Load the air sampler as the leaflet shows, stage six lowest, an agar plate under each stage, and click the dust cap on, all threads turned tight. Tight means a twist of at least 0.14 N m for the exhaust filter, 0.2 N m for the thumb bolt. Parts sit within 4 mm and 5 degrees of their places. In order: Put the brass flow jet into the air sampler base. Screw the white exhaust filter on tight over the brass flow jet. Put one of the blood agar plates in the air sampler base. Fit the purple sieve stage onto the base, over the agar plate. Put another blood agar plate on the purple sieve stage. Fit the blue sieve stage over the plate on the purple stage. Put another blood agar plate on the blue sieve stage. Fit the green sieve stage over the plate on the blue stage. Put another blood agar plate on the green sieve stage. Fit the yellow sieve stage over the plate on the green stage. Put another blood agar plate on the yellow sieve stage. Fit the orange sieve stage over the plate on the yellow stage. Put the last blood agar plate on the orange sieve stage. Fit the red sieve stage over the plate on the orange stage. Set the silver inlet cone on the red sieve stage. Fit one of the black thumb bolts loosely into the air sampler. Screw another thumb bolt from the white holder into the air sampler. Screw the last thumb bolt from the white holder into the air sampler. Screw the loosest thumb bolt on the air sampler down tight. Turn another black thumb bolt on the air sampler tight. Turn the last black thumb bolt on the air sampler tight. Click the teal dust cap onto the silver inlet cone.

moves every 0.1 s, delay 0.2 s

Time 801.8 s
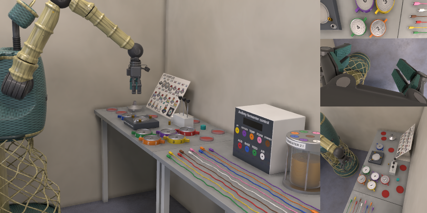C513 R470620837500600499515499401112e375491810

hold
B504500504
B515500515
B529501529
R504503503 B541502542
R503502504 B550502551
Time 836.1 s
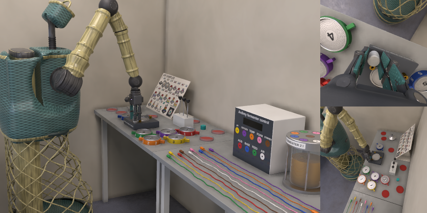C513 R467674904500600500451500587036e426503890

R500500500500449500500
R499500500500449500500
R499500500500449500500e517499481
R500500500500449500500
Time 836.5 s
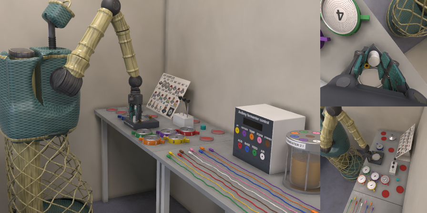C513 R467674904500600500411500546036e431502884

R500500500500449500500
R499500501500449500500e516501481
R499499501500449500500
R500499500500449500500
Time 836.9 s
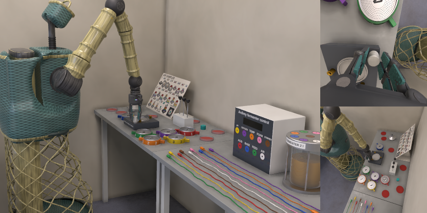C513 R466674904500600500405500470036e438502876

R500500500500449499500e518503479
R500500500500450500500
R500500500500449500500
R500500500500449500500
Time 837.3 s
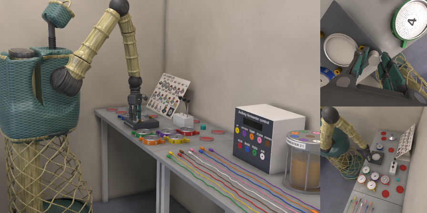C513 R466674904500600499454500411036e445503867

R499500501500449500500
R500499500500449500500e525511470
R500500500500449500500e527513467
R500500500501450500500
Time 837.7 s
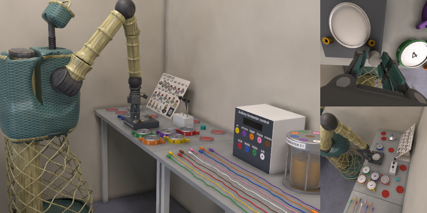C513 R466674904500600499530499405036e455506856

R499500500500450500500e527518466
R499500500500449499500
R500500501500449500500
R499499501500449500500e523522471
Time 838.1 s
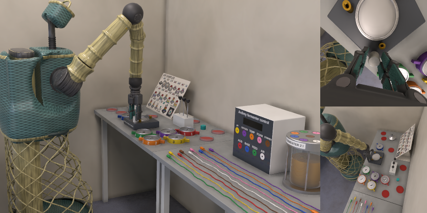C513 R466674904500600499588500453036e467513842

R500500500500449500500
R500500499500449500500
R500500500501449500500e515519478
R499500501501448500500e515520480
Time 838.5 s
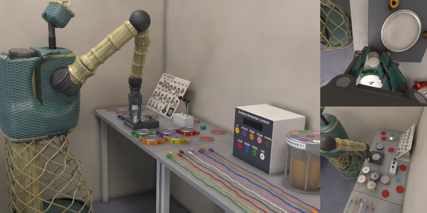C513 R466674904500600499596500529036e476521830

R500500500500448499500
R500500500500457499500e509514488
R499500501500477500500
R499500500
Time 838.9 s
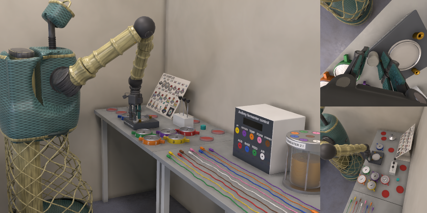C513 R467674904500600500547500588036e482529822

hold
hold
R500500500500500500483
hold
